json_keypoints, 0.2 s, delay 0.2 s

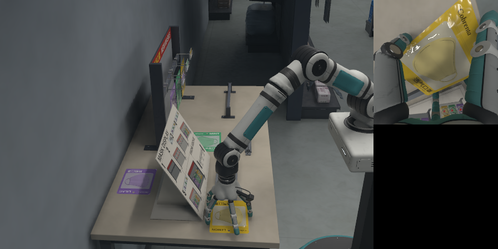R 601 269 21, 0 -1 -100, 100 -6 0, 146, tips 0 -83 147, 110 -36 132, 47 64 147, -47 65 147, -109 -36 132. Base. Camera 655 1483 1057, 5 -88 -48, -100 -4 -5
{"arm": {"points": [601.2, 269.6, 140.6, 518.7, 273.5, 20.4, 684.3, 263.6, 20.9], "thumb": [0.0, -82.9, 146.9], "index": [109.5, -35.9, 132.2], "middle": [46.8, 64.4, 146.7], "ring": [-47.1, 65.0, 146.8], "little": [-109.4, -35.8, 132.4]}, "base": [0.0, 0.0, 0.000]}

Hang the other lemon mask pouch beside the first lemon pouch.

{"arm": {"points": [601.7, 270.2, 183.8, 527.5, 273.6, 63.6, 676.4, 264.6, 64.0], "thumb": [0.0, -79.6, 147.7], "index": [109.2, -35.5, 132.7], "middle": [45.4, 62.0, 147.5], "ring": [-46.3, 63.4, 147.5], "little": [-109.0, -35.3, 132.8]}, "base": [-0.2, 0.0, 0.000]}
